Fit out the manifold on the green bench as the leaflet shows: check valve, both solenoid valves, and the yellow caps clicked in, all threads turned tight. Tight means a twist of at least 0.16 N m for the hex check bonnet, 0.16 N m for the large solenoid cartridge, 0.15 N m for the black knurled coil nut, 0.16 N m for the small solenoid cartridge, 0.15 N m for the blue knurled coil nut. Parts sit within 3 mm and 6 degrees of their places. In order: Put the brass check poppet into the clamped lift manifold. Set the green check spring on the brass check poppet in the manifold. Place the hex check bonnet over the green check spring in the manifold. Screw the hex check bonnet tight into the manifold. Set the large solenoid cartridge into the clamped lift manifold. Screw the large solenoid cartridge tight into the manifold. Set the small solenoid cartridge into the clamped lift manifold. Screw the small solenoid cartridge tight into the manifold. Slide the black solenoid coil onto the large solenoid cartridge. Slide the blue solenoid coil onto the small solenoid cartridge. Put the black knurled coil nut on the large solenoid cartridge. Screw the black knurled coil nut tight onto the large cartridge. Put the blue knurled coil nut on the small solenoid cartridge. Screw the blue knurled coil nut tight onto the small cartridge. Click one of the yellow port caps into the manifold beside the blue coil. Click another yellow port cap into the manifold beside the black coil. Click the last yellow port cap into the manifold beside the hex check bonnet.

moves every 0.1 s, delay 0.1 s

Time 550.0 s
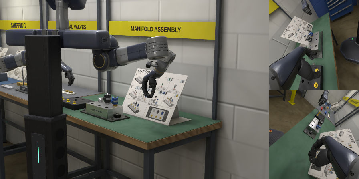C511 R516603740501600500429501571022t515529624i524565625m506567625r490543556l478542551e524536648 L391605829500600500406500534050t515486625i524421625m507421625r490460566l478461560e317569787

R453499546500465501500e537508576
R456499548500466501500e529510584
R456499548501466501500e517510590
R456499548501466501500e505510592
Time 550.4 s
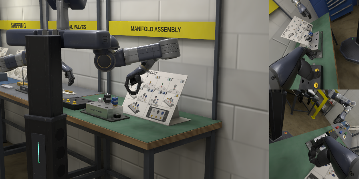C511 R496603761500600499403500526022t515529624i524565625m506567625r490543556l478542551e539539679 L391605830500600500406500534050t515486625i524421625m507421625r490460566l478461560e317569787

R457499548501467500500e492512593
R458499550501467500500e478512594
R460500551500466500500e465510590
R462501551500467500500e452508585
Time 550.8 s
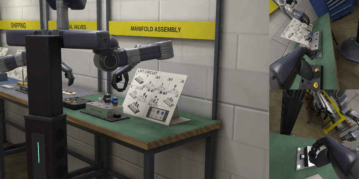C511 R478603783500600500403500475022t515529624i524565625m506567625r490543556l478542551e536544719 L391605830500600500406500534050t515486625i524421625m507421625r490460566l478461560e316569787

R464503550501468500500e442510576
R467507546501470500500e435510564
R472511539501474500500e433508551
R481509526501483500500e447506534
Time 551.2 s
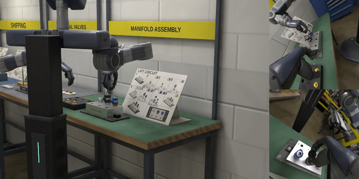C511 R463606804499600499425499433022t515529624i524565625m506567625r490543556l478542551e512548752 L391605830500600500406500534050t515486625i524421625m507421625r490460566l478461560e316569787

R491505512501491500500
R498502503
hold
R501500499501500499500
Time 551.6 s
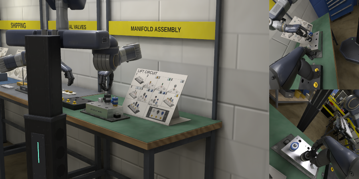C511 R459608810499600499434499425022t515529624i524565625m506567625r490543556l478542551e497550761 L391605830500600500406500534050t515486625i524421625m507421625r490460566l478461560e316569787

hold
hold
hold
hold
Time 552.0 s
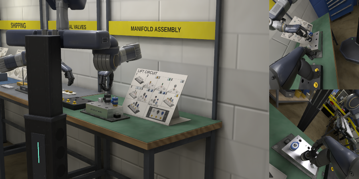C511 R459608810500600500434500424022t515529624i524565625m506567625r490543556l478542551e497550761 L391605830500600500406500534050t515486625i524421625m507421625r490460566l478461560e316569787

hold
R502499497
R502499497
hold
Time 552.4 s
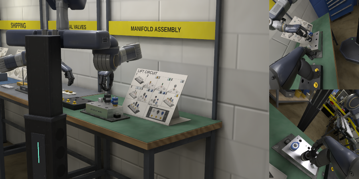C511 R459608809500600500434500424022t515529624i524565625m506567625r490543556l478542551e497550761 L391605830500600500406500534050t515486625i524421625m507421625r490460566l478461560e316569787

hold
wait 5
R501501497
R502502497
R501505497
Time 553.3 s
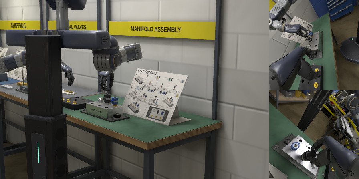C511 R459609809500600500434500425022t515529624i524565625m506567625r490543556l478542551e498550761 L391605830500600500406500534050t515486625i524421625m507421625r490460566l478461560e316569787

R501507498
R500508498
R500508498
R500506498
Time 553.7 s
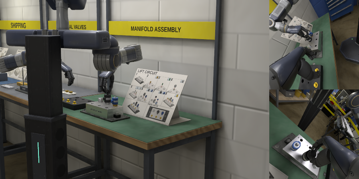C511 R459612809500600500434500425022t515528624i524565625m506566625r490543556l478542551e498551761 L391605830500600500406500534050t515486625i524421625m507421625r490460566l478461560e316569787

R500503498
hold
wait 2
Rt501517495r499501500
Re500508500
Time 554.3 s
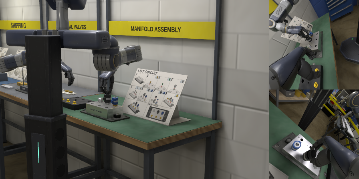C511 R459613809500600500434500425022t515528624i524565625m506566625r490543556l478542551e498552761 L391605830500600500406500534050t515486625i524421625m507421625r490460566l478461560e316569787

Rt501516495i499494498m500491497e500515500 Le501500501
R500502498t500515495m500492497e499519500
Rt500514496m500493498e498517500
R500502498500509500500t499501500i500502501m500501501r500499502l500499502
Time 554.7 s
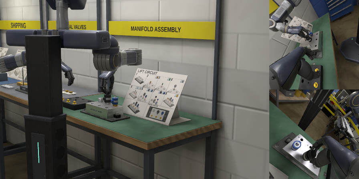C511 R459613809500600500434500425023t516528624i524565625m506566625r490543556l478542551e498557761 L391605830500600500406500534050t515486625i524421625m507421625r490460566l478461560e316569787

R500502498500520500500t500504500i500501501m500499500r500497509l501498508
R500502498500534501500t500509498i500498500m500496499r500498507l501498506
R500501497500546501500t501512497i499496499m499494498r500500501l501500501e543510470
R501500497500553500500t501510498m499495498r500500497
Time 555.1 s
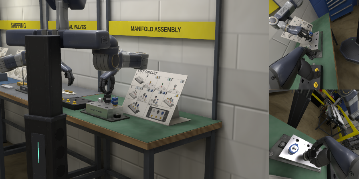C511 R459613809500600500411500454024t515527624i524566625m507567625r490541563l479539557e507561756 L391605830500600500406500534050t515486625i524421625m507421625r490460566l478461560e316569787

R500500497500555500500t501508498i499497499r500500497e541505461
R500500498500554501500r500501497l500501498e535496463
R500500498501553501500t502508498r500501497l500501498e527479470
R500499498501547501500t502510498i500496499l500501498e518458479 Le501498502
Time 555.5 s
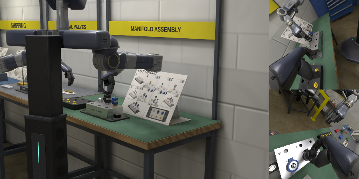C511 R459613809500600499405501532024t515528624i523566625m506567625r490542559l478541554e524562740 L391605829500600500406500534050t515486625i524421625m507421625r490460566l478461560e316569787

R500500498501539501500t502511497m500494498r500501498l500501498
R500500498500534500500t502512497i499495499r500501498e498457497
R500500498500532500500i499495499m500493498
R500500498500530500500t501510498e489467505
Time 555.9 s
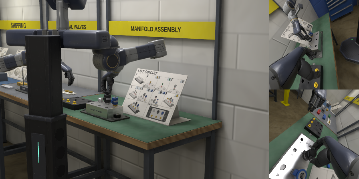C511 R459613809500600499438501579023t516529624i523567625m506568625r490543556l478542551e528544734 L391605830500600500406500534050t515486625i524421625m507421625r490460566l478461560e316568787

R500500497500530500500e492487506
R500500498500531500500
R500500498500535500500
R500499498500540500500t501508498i499496499m500494498
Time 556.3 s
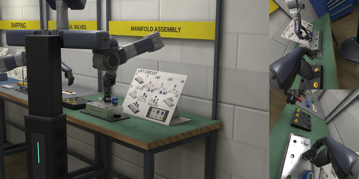C511 R459613809500600499480501598023t515529624i523567625m506568625r490543556l478542551e524535737 L391605830500600500406500534050t515486625i524421625m507421625r490460566l478461560e316568787

R500499499500545500500t501507499m500495499
R500500499500550500500t501506499e467504533
R501499499500554500500i500496499
R501499499500555499500t501506498i500497499r500500501e458508533
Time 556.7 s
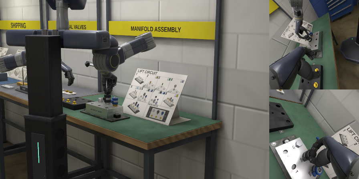C511 R459613809499600500547501588024t516528625i523567625m506567626r490543556l478542551e514536748 L391605830500600500406500534050t515486625i524421625m507421625r490460566l478461560e316568787

R501499499500555499500t500505499i500498500m500497499l501499501
R501499499500554500500r500499502l501499502e461515524
R500499498500551500500t500506499r500499502 L501499498
R500499497499542500500e469504513
